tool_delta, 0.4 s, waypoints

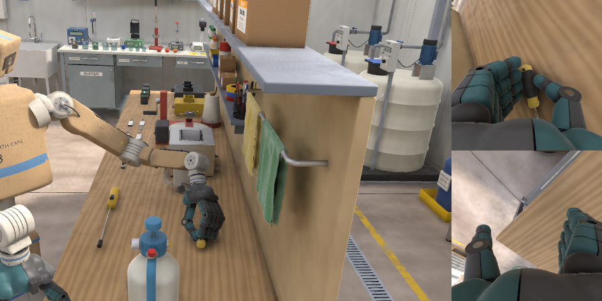R -442 794 803, 0 100 0, 63 0 78, 156, tips 0 -96 181, 43 93 184, 14 93 184, -14 93 184, -43 93 184. L -37 852 1310, 13 73 -67, -81 47 35, 25, tips 0 29 180, 43 -22 184, 14 -22 184, -14 -22 184, -43 -22 184. Camera 895, 2 38 93, 100 -6 0

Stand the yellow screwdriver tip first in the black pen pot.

R500500500500500500500 L508494488490476493531t500513500i500483499m500483499r500483499l500483499
